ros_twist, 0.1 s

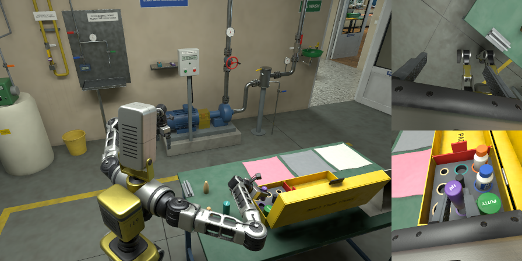R 515 -373 123, 73 -37 -57, -45 -89 0, 26. L 390 221 252, 0 0 -100, -21 -98 0, 110. Base. Camera -441 -740 1037, 66 57 -49, 64 -77 -2

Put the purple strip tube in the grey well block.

right_twist: {linear: {x: -0.001, y: 0.000, z: -0.019}, angular: {x: 0.00, y: 0.00, z: 0.00}}
right_gripper: {position: 0.000}
left_twist: {linear: {x: 0.000, y: 0.000, z: 0.000}, angular: {x: 0.00, y: 0.00, z: 0.00}}
left_gripper: {position: 0.110}
cmd_vel: {linear: {x: 0.000, y: 0.000}, angular: {z: 0.00}}
